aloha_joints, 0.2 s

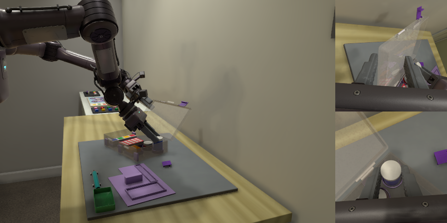R joints 101 10 -127 92 -71 -33 24, 589 -128 68, 62 -33 -71, -48 -88 0, 32. L joints 83 47 -101 84 -15 19 120, 656 80 148, 42 -77 -48, -45 -64 62, 42. Torso joints 703. Base. Camera 218 -971 375, 43 87 -22, 90 -44 1
[1.450, 0.822, -1.767, 1.470, -0.262, 0.337, 2.097, 0.38, 1.760, 0.171, -2.215, 1.604, -1.240, -0.572, 0.414, 0.29, 0.703, 0.000, 0.000, 0.000]

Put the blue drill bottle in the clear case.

[1.450, 0.822, -1.767, 1.470, -0.262, 0.337, 2.097, 0.38, 1.759, 0.167, -2.216, 1.601, -1.245, -0.570, 0.414, 0.43, 0.703, 0.000, 0.000, 0.000]
